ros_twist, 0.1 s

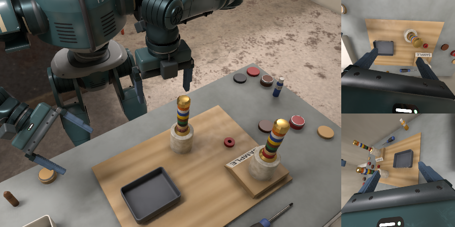R 487 -133 217, 53 64 -56, 40 -77 -50, 105. L 477 104 308, 0 0 -100, 4 100 0, 105. Base. Camera 932 -81 784, -60 27 -75, 40 92 0

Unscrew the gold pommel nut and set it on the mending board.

right_twist: {linear: {x: -0.058, y: 0.151, z: -0.005}, angular: {x: -0.20, y: -0.37, z: 0.43}}
right_gripper: {position: 0.100}
left_twist: {linear: {x: -0.058, y: 0.131, z: -0.041}, angular: {x: 0.00, y: 0.00, z: -0.98}}
left_gripper: {position: 0.070}
cmd_vel: {linear: {x: 0.000, y: 0.000}, angular: {z: 0.00}}
